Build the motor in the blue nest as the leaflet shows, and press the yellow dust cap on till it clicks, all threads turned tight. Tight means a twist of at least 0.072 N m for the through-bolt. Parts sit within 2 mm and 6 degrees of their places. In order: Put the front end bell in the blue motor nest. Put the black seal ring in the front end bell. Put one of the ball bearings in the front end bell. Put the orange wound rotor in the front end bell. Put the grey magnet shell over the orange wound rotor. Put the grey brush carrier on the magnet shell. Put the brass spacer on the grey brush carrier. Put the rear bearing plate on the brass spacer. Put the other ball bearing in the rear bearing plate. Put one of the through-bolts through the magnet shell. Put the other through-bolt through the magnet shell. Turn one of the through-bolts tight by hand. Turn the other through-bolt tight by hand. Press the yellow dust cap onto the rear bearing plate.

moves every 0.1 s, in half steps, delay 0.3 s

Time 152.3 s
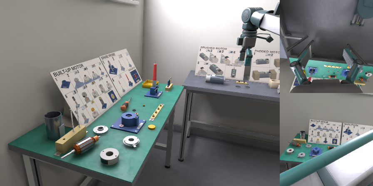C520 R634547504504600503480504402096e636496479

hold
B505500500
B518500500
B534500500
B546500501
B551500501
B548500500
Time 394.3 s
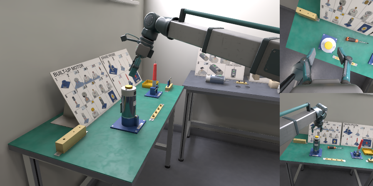C520 R494552469460592499496499600073e534504451

R522480488
hold
R502498499
hold
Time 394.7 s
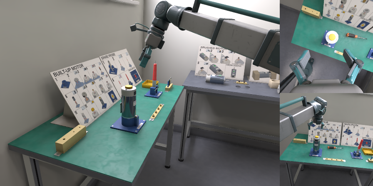C520 R504542464460591500496499600096e543496446

hold
hold
hold
hold
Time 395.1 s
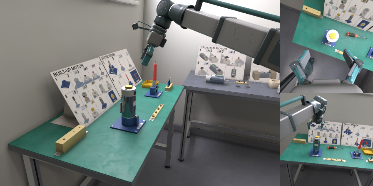C520 R505541464460592499496499600096e544495446

hold
hold
hold
hold
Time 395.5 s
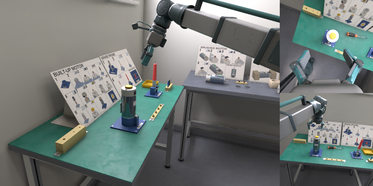C520 R505541464460592499496499600096e544495446

hold
hold
hold
hold
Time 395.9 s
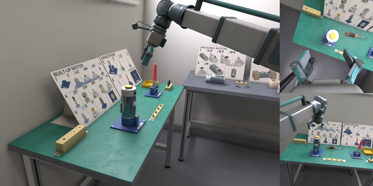C520 R505541464460592499496499600096e544495446

done
